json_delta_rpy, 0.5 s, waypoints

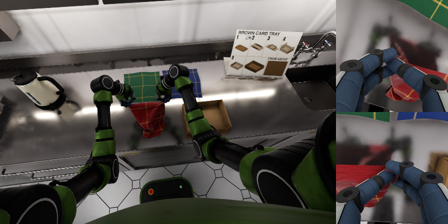R 592 -60 123, 8 1 -100, 13 -99 0, 0, tips 0 -5 145, 12 1 146, -12 5 148. L 591 145 135, 8 2 -100, 31 -95 0, 0, tips 0 1 143, 12 -3 147, -12 0 145. Base. Camera 100 -9 873, 48 -7 -88, -15 -99 0

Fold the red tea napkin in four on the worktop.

{"right": {"position": {"x": 20.5, "y": -2.5, "z": 62.5}, "rotation": {"roll": 0.6, "pitch": -6.3, "yaw": -1.4}, "thumb": {"thumb_x": 0.0, "thumb_y": 29.1, "thumb_z": -19.5}, "index": {"index_x": 0.0, "index_y": -21.5, "index_z": -13.1}, "middle": {"middle_x": 0.0, "middle_y": -26.6, "middle_z": -15.7}}, "left": {"position": {"x": 22.4, "y": 8.4, "z": 55.5}, "rotation": {"roll": 2.2, "pitch": -5.6, "yaw": -5.0}, "thumb": {"thumb_x": 0.0, "thumb_y": -25.2, "thumb_z": -16.5}, "index": {"index_x": 0.0, "index_y": 24.6, "index_z": -14.7}, "middle": {"middle_x": 0.0, "middle_y": 18.5, "middle_z": -11.1}}, "base": {"forward": 0.1, "left": 0.1, "turn_left": 0.0}}
